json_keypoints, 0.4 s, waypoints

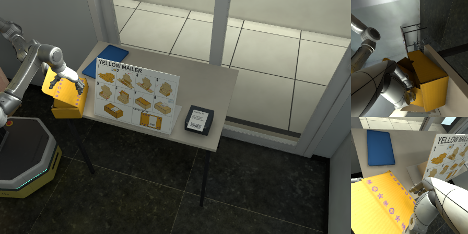R 606 -65 956, -46 -13 -88, 82 31 -47, 104, tips 8 -15 130, 25 113 135, 7 118 132, -11 118 128. L 546 69 890, 92 -7 -38, 4 100 -8, 0, tips 16 -35 133, 24 -49 134, 7 -50 135, -11 -56 130. Base. Camera 1226 -1086 2090, -5 61 -79, 100 7 -1
{"right": {"points": [661.0, -49.3, 1061.5, 555.2, -84.0, 985.3, 657.0, -45.4, 926.7], "thumb": [8.2, -14.8, 130.3], "index": [24.6, 113.1, 134.5], "middle": [6.6, 117.9, 132.5], "ring": [-11.1, 118.0, 128.2]}, "left": {"points": [435.6, 76.9, 936.1, 546.5, 78.6, 889.3, 545.6, 58.6, 890.9], "thumb": [16.0, -34.8, 133.3], "index": [24.4, -48.8, 133.6], "middle": [6.9, -50.2, 134.7], "ring": [-11.0, -56.2, 130.3]}, "base": [0.0, 0.0, 0.000]}

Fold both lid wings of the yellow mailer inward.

{"right": {"points": [695.4, -33.1, 1040.8, 571.7, -41.4, 987.4, 665.8, -21.7, 909.6], "thumb": [7.8, -14.8, 130.2], "index": [24.9, 117.7, 132.4], "middle": [6.5, 118.0, 133.1], "ring": [-11.1, 117.9, 128.2]}, "left": {"points": [436.0, 76.6, 935.6, 546.8, 78.0, 888.6, 546.0, 58.1, 890.2], "thumb": [20.9, -48.1, 129.6], "index": [21.9, -41.0, 129.8], "middle": [6.0, -47.8, 133.2], "ring": [-11.0, -55.8, 130.9]}, "base": [-0.1, 0.0, 0.000]}
